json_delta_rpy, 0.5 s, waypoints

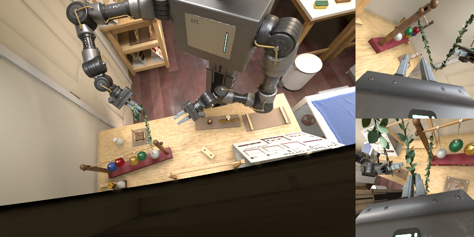R 497 -217 334, 3 75 -66, 89 -31 -32, 7. L 419 -37 220, 85 -49 -17, -24 -67 71, 30. Base. Camera 655 253 1104, -25 -30 -92, -51 85 -14

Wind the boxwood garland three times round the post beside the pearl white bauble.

{"right": {"position": {"x": 58.5, "y": 70.8, "z": 11.5}, "rotation": {"roll": 0.0, "pitch": -0.1, "yaw": -0.1}, "grip": 0.04}, "left": {"position": {"x": 67.8, "y": 37.8, "z": 14.4}, "rotation": {"roll": -16.3, "pitch": 6.3, "yaw": -3.0}}}
